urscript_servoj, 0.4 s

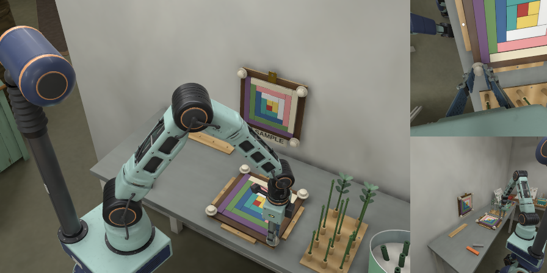R joints 38 30 -1 114 1 36 -146, 374 -280 59, 0 0 -100, 96 28 0, 25. Torso joints 380. Base. Camera -365 -722 1205, 54 53 -65, 68 -73 -3
servoj([0.6685, 0.5191, -0.0188, 1.9874, 0.0183, 0.6327, -2.5509])
rq_move(208)
set_torso([0.380])
set_base([0.000, 0.000, 0.0000])

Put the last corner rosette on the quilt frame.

servoj([0.4955, 0.5340, -0.2342, 1.9885, 0.2140, 0.6429, -1.7565])
rq_move(222)
set_base([0.000, 0.000, 0.0001])
